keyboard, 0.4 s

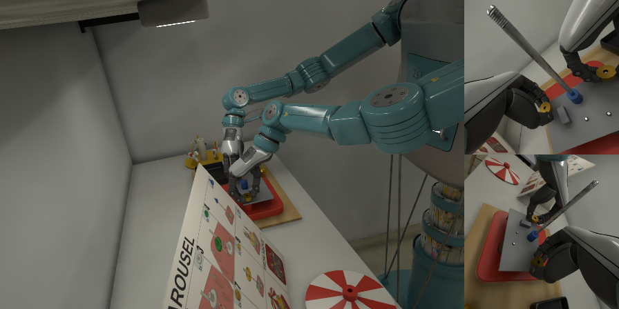R -45 459 812, 0 100 1, -35 1 -94, 18, tips 17 30 124, 24 62 125, 6 62 126. L -19 458 691, 0 100 1, 93 0 37, 18, tips 15 -29 124, 24 -62 126, 7 -62 125. Base. Camera 1338, -6 44 90, 99 13 0

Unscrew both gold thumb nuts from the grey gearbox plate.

R> d1 r1 k1 q11 x15 thumb -2 -2 1 middle 0 2 1 L> d1 f1 q10 x15
